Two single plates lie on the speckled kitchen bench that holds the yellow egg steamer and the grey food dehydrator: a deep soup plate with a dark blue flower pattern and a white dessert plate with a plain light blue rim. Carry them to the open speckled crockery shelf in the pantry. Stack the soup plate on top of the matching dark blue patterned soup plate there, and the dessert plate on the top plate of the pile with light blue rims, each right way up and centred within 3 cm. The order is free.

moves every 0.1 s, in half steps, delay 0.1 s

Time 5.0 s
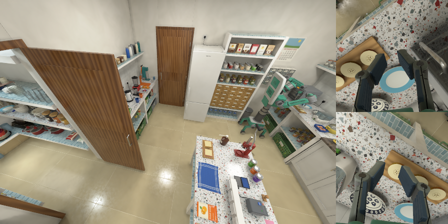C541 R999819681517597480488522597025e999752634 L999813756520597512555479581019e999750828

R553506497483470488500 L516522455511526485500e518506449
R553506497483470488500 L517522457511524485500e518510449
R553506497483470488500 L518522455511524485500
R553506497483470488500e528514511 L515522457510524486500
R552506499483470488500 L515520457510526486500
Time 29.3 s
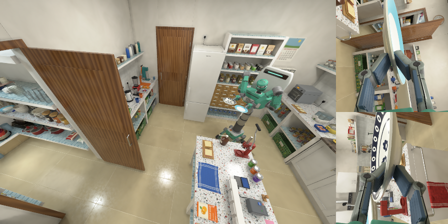C541 R767767642411525463523597510008e826681707 L789767591408504461496400499008e863688584

B536480431
B534482435
B531484440
B528486446
B525487453
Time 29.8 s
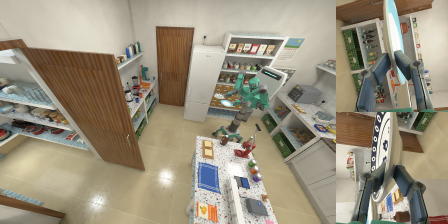C541 R745767676404525485525597504008e819681723 L754767620401504484496400500008e825688595

B522489459
B518491466
B514494473
B510495481
B506497489
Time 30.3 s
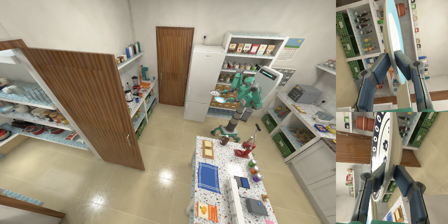C541 R738767694403525497525597501008e816681732 L740767638400504496496400500008e807688604

B503499497
B504500500
B509498501
B515497501
B521496501
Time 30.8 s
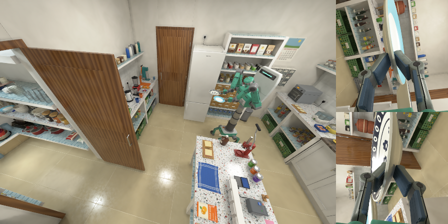C541 R735767694403525497525597501008e812681733 L736766638400503497497400500008e802688605

B527494501
B533493501
B538493501
B542492501
B547491502
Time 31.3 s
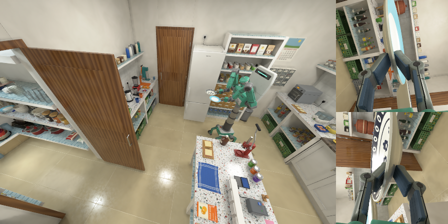C541 R715767698403525497525597501008e793681736 L717767641400504497496400500008e783688608

B551490502
B555489502
B559489502
B563488502
B565487502
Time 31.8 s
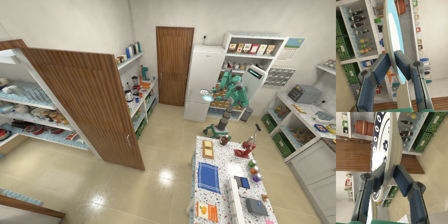C541 R684767702403525496525597501008e761681741 L686767645400504496496400500008e752688613

B567487503
B568487503
B570486502
B571486502
B571486503
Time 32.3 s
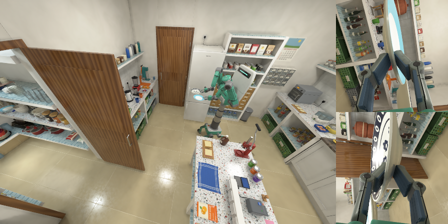C541 R645767707403525495525597502008e722681747 L648767650400504495496400500008e715688619

B571486503
B570487502
B569487502
B567487503
B566487503
